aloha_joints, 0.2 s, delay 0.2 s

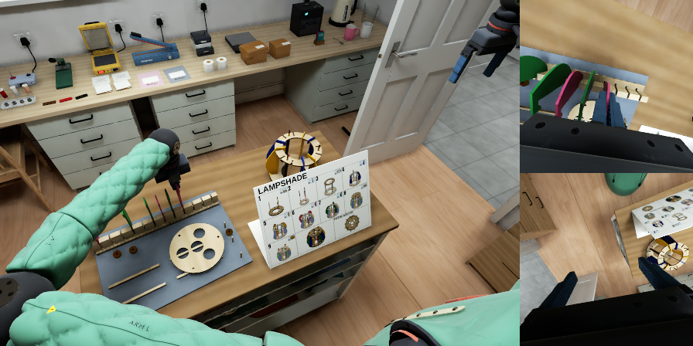R joints 144 63 -122 112 -63 98 -136, 630 -391 536, 0 0 -100, 0 100 0, 110. L joints 96 64 -106 100 88 -76 -133, 785 462 161, 7 1 -100, 19 -98 0, 3. Torso joints 752. Base. Camera 107 410 970, 61 -22 -76, -31 -95 3
[1.682, 1.116, -1.858, 1.742, 1.532, -1.323, -2.318, 0.03, 2.515, 1.108, -2.122, 1.963, -1.099, 1.716, -2.365, 1.00, 0.752, 0.000, 0.000, 0.000]

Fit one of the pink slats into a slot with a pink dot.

[1.820, 1.127, -1.834, 1.755, 1.616, -1.461, -2.332, 0.00, 2.516, 1.106, -2.121, 1.960, -1.098, 1.718, -2.366, 1.00, 0.750, 0.000, 0.000, 0.000]
